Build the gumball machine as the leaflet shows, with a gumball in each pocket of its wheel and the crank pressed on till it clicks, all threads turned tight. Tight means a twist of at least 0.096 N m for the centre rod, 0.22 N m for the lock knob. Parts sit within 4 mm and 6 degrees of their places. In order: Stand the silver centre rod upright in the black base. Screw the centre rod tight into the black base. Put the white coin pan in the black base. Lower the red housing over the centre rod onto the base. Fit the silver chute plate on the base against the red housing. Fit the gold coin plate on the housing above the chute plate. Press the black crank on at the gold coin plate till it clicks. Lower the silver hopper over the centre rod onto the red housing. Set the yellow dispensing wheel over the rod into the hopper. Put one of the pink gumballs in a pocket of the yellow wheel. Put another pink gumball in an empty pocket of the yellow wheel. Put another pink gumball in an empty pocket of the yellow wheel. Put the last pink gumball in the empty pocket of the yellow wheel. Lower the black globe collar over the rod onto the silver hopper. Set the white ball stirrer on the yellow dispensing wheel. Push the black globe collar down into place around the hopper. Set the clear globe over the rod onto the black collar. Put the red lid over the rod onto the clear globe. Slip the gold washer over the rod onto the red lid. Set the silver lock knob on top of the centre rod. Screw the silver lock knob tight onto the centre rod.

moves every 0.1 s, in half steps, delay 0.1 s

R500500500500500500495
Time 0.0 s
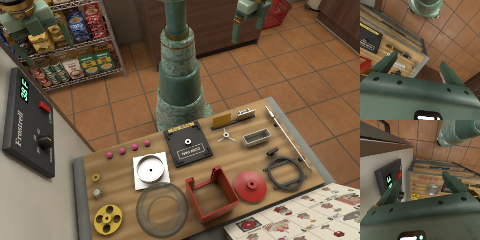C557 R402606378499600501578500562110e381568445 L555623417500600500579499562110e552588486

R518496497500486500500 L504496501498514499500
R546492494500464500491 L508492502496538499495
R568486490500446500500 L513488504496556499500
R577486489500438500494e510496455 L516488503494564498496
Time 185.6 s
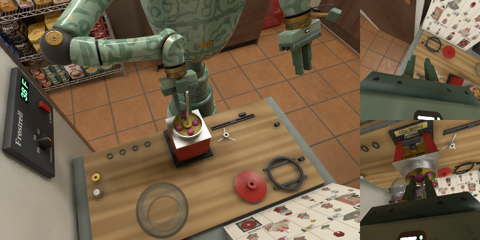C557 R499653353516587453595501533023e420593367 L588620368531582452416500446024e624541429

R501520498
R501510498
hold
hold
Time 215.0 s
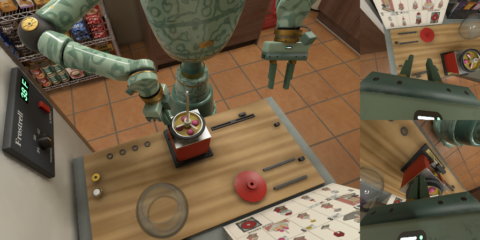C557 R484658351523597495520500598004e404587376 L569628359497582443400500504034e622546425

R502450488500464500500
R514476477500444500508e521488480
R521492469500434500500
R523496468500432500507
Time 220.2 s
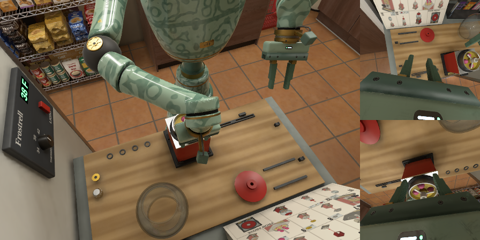C557 R503651324496599513404499474079e444590359 L570628359497582443400500504034e622546425

R439508390448536492519
R435510389445538495500
R436508391444536497503 L502500501
R437506396447534502500
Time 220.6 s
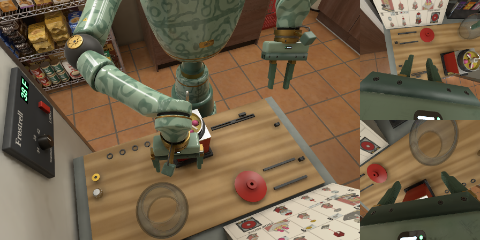C557 R490652302499597477400499500108e434592361 L569628359497582443400500504034e622546425

R444506413457530503500
R461504439468522502500
R479502468480512502500
R493500489
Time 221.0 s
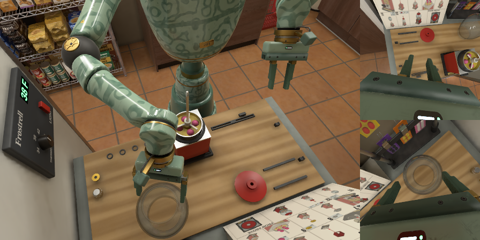C557 R480653286491588453402500519108e433594362 L569628358497582443400500504034e622546425

hold
R500500500
hold
hold
hold
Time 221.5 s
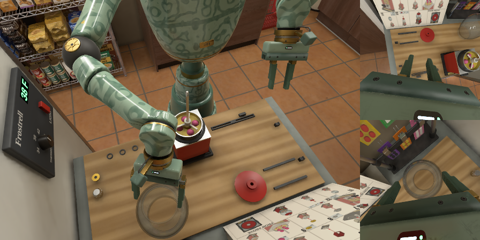C557 R480653285491587451402500519108e434594362 L570628358497582443400500504034e622546425

hold
R499518496
R497536491
R497538491499498502500
R498526493
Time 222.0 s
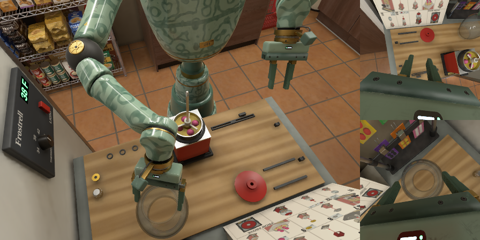C557 R479659283490587451402500519108e436596362 L570628358497582443400500504034e622546425

R501514498
hold
hold
R500498500500500500494
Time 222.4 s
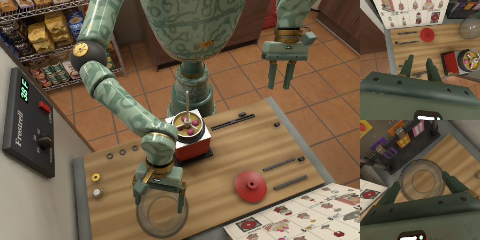C557 R479661283490587451402499518108e437597362 L570628359497582443400500504034e622546425

hold
R500498500500500500494
hold
R499500502500500500494
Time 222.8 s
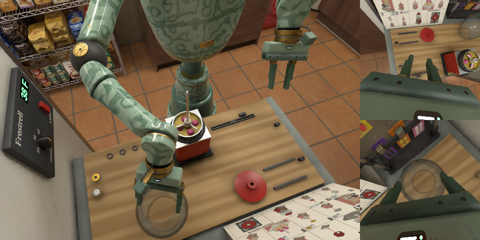C557 R479661283490587451402499518098e437597362 L570628359497582443400500504034e622546425

hold
R499498502501500498494
hold
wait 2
R500470500
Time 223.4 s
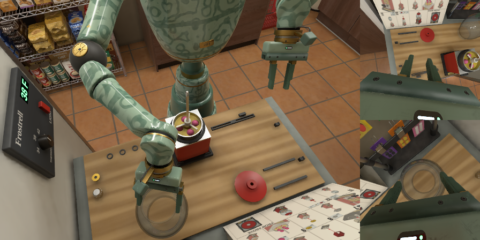C557 R479661283490587451402499518098e437597362 L569628358497582443400500504034e622546425

R501438503
R504408514498492499500
R510394528500484500500
R514384542500476500500e453448502
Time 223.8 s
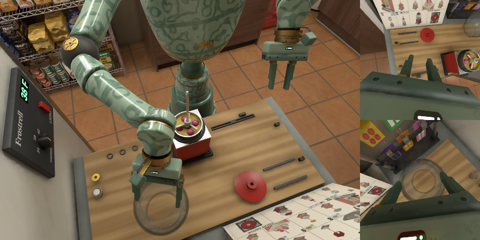C557 R480645286493587450401500513098e431591362 L570628358497582443400500504034e622546425

R518380548500470500500
R519380552500466500500
R520380555500466500500
R520380557500468500500
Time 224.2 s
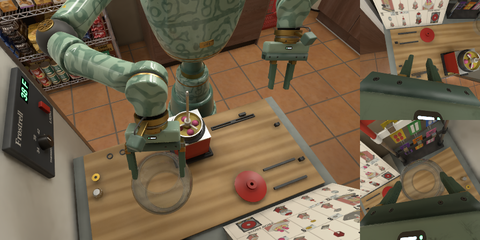C557 R484621296504586450400500491098e422580364 L569628358497582443400500504034e622546425

R520382557500468500500
R521382557502466501500
R521382559502464501500
R523384566500464500500
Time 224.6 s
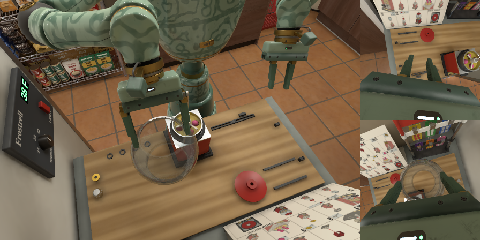C557 R488597307516587453405500467098e418571365 L570628358497582443400500504034e622546425

R525390573500464500500
R529404585500462500500
R533420599500460500500
R537448613500460500500
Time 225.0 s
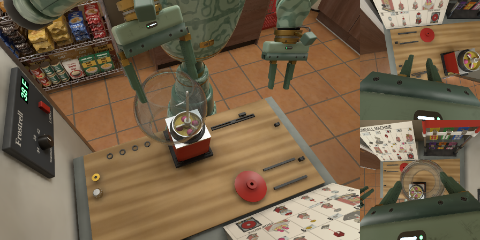C557 R494577324528587458418499443098e417562366 L569628358497582443400500504034e622546425

R538478617500460500500
R533518601502466501500
R524550575503476499500
R514578542503486499500
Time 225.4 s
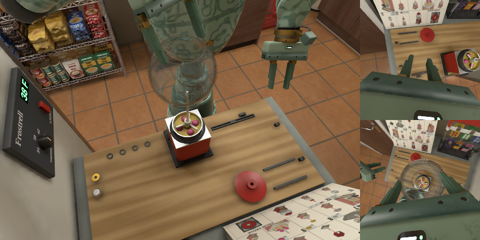C557 R501579344537587466433500426098e415562367 L570628359497582443400500504034e622546425

R504590514
R501594503e485544508
R499592502500500500500
R499592502
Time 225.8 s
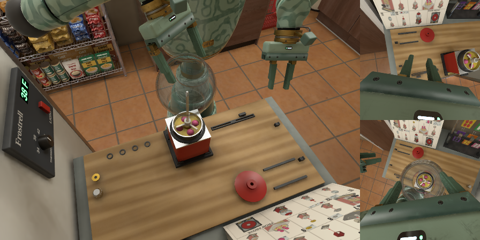C557 R501601346538587467435500424098e411572369 L569628358497582443400500504034e622546425

R499590502
R499570502
R499548502
R499524502
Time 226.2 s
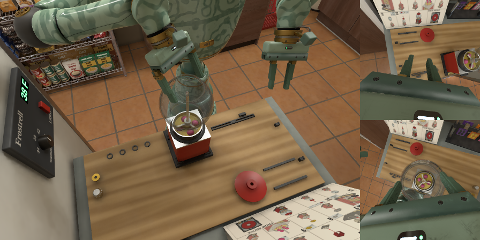C557 R501614346538587467435500424098e410580371 L569628358497582443400500504034e622546425

hold
hold
hold
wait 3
R501510503497500497500
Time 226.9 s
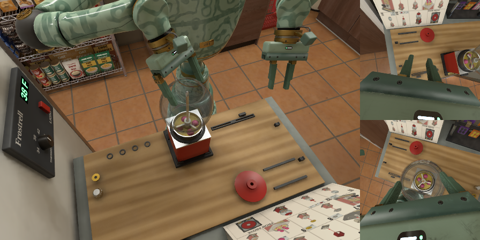C557 R501615346538587467435500424098e410581371 L569628359497582443400500504034e622546425

R501522503493500496500
R499524502493500496500
R499516502
hold
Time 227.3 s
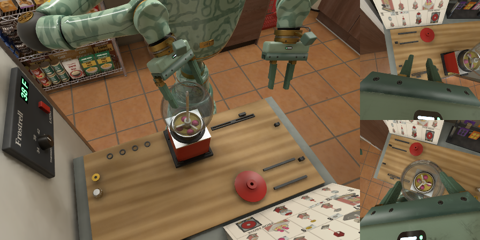C557 R502619346540584464435499424098e408584372 L569628359497582443400500504034e622546425

hold
hold
R497500501
R497506501
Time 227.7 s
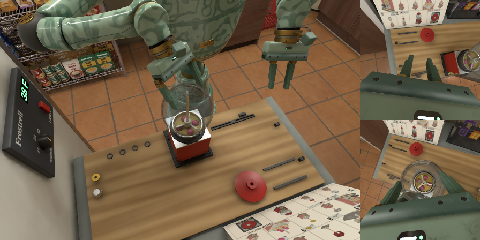C557 R502620346540584464435499424098e408584372 L570628359497582443400500504034e622546425

R500508500
R500510500
R499498502
hold
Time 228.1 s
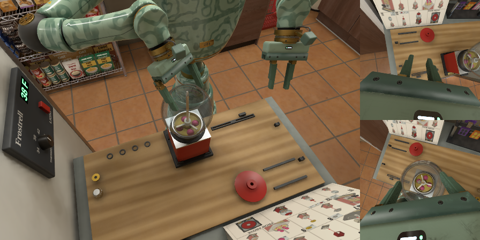C557 R502621346540584464434499424098e408584373 L570628359497582443400500504034e622546425

hold
hold
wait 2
R500500500501500498500
hold
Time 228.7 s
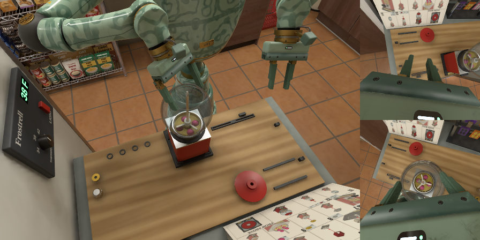C557 R502621346540584464435499424098e408584373 L570628359497582443400500504034e622546425

R500500500
hold
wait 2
R499500502
R499504502
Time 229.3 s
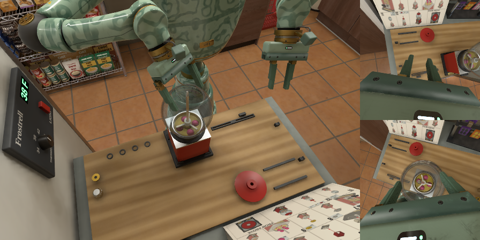C557 R502621346541584464435500424098e408585373 L569628359497582443400500504034e622546425

R499508502
R499510502
R500510500
R500508500
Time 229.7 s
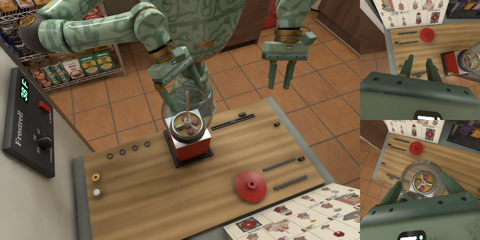C557 R502623346541584464435499424098e408586373 L569628359497582443400500504034e622546425

R499508502
R499508502
R499508502
R499508502
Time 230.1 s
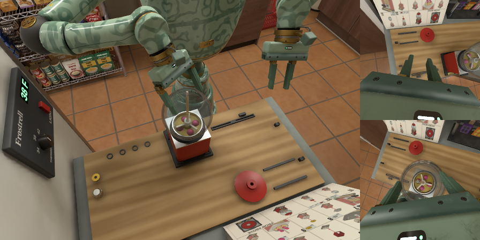C557 R502626346541584464435500424098e407587373 L569628359497582443400500504034e622546425

R499508502
R499498502
hold
hold
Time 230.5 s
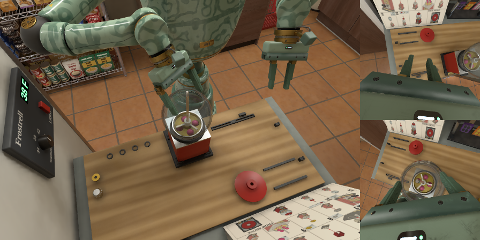C557 R502626346541584464435500424098e407587374 L569628359497582443400500504034e622546425

hold
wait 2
R500498500500500500512
hold
hold
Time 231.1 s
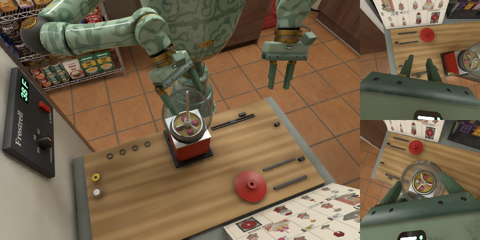C557 R502626346541584464435500424110e407587373 L569628359497582443400500504034e622546425

R499500502
hold
R494482506
R485454514
R479430520
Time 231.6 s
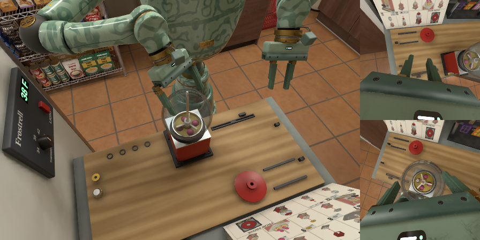C557 R500622347541584464435500424110e406584374 L570628358497582443400500504034e622546425

R476418522
R479426520
R482446515
R491470508
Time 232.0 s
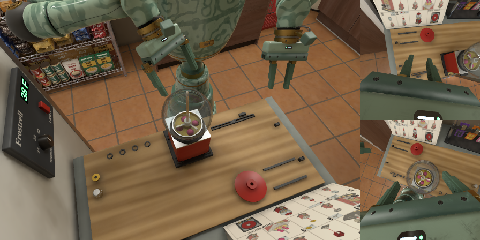C557 R496606351541584464435499424110e403577376 L570628359497582443400500504034e622546425

hold
hold
hold
hold
R499500502 L499500502
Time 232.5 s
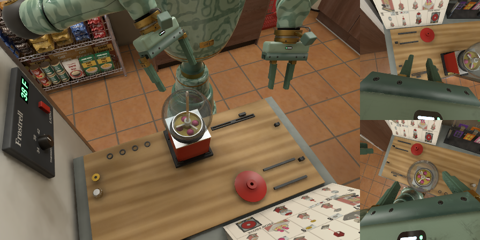C557 R496606351541584464435500424110e403576376 L570628359497582443400500504034e622546425

R499510502e500514500 L500510500e503516499
R500526500e501534498 L500528500e507536498
R501544498e501550496 L500544500e509554497
R501554498e501556496 L500554500e510562495
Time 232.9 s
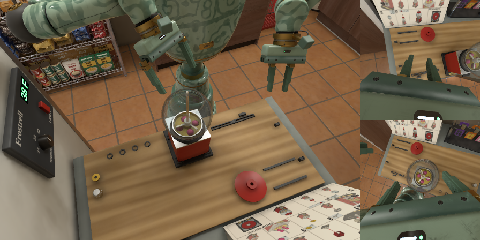C557 R496611351541584464435500424110e403582375 L569633359497582443400500504034e623553424

R500554500e501556498 L500552500e510562495
R499538502e501544496 L500540500e508550496
R499534502e501540496 L499534502e507544498
R499534502e501540496 L499534502e509546499
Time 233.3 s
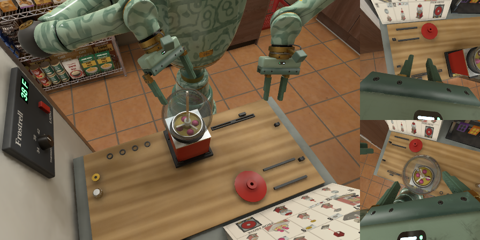C557 R496621351541584464435500424110e403592375 L570643358497582443400500504034e625564423

R499530502e502538494 L499528502e509544499
Re502528494 L500514500e510532503
Le504518501
hold
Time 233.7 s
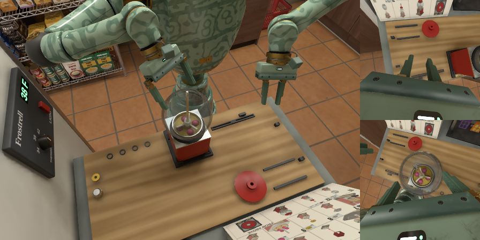C557 R496624351541584464435500424110e403598374 L570647358497582443400500504034e627571423

hold
hold
R476486488500512500500 L492520472498502499504
R454470475500526500500 L483540442497504501510
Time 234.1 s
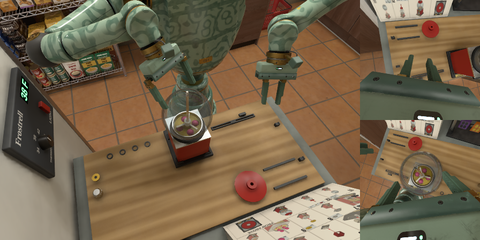C557 R492622350539584462430499428110e402597374 L569649355497582443400500505044e626572422

R431454461500538500500 L472556417496508501500
R421448451500548500500 L470562404494508500506
R420444443500556500500 L469568400494508500500
R424446436500558500500 L470568398494510500504
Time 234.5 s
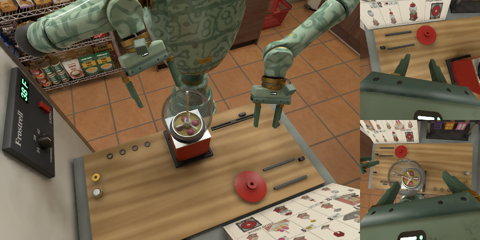C557 R479613341526584452412500452110e397591379 L563660338494580441400500510050e616583411

R434452430500558500500 L470568398493510502500
R444458434500554500500 L470568398493508502500
R460470449500540500500 L471566400493508502500
R475480467499526502500 L473560409494508500500
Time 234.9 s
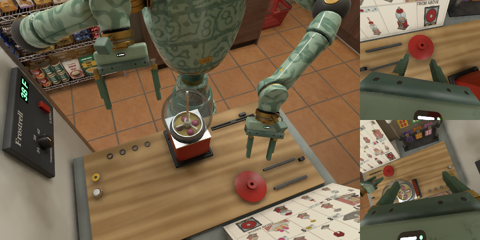C557 R466604327507584446401500489110e399588377 L557676314489578439401499517054e601597401

R488490486499514502500 L478544432494506500500
L485526455
L495512477496502501500
hold
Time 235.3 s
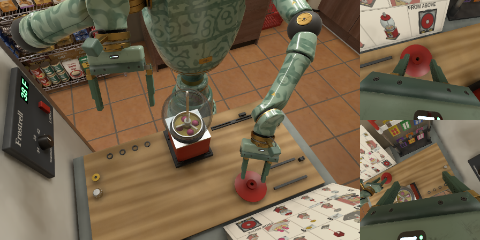C557 R465603326504584446400500493110e400587376 L554681306488577437402500519054e589606398

hold
hold
hold
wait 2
L502516494
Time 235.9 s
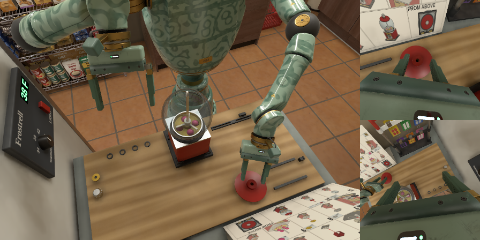C557 R465603326504584446400500493110e400587376 L554682306487576437402500519054e589606398

L504530489500498500500
L502532488
L499520489
L500510494
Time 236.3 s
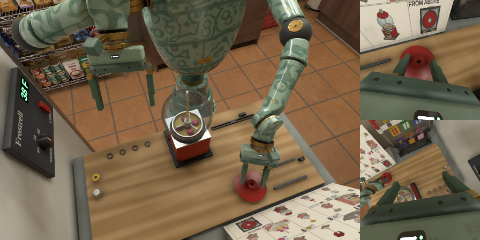C557 R465603326504584446400500493110e400587376 L555687304488577437402500518054e584612399

hold
hold
L501500503500500500460
L501500503500500500460
